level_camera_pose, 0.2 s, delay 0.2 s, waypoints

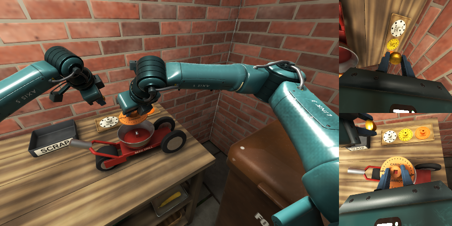R -126 257 387, -42 77 49, 75 -1 66, 28. L -271 257 472, -6 81 59, -52 -53 67, 30. Base. Camera 479, 0 57 82, 100 0 0
R469564347458577549575499566028 L432564368494581559448447567030 B500500500

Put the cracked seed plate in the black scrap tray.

R469564347458576549575499566000 L432564368494581559448447567000 B500503514
